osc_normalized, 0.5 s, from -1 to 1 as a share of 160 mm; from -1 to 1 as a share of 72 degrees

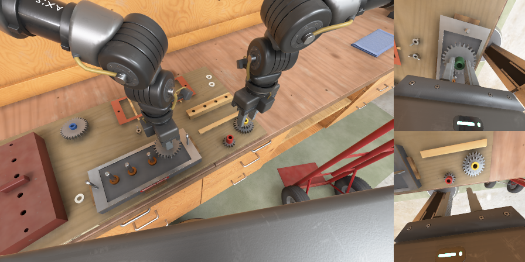R 412 -207 145, 0 0 -100, 42 -91 0, 35. L 386 34 122, 0 0 -100, -94 -35 0, 23. Base. Head -9 57. Camera 120 -11 566, 54 -9 -84, -16 -99 0

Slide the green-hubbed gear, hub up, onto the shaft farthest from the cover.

[0.000, 0.000, 0.000, 0.000, 0.000, 0.000, 0.37, -0.002, 0.000, -0.074, 0.000, 0.000, 0.000, 1.00, 0.000, 0.000, 0.000, 0.000, 0.000]
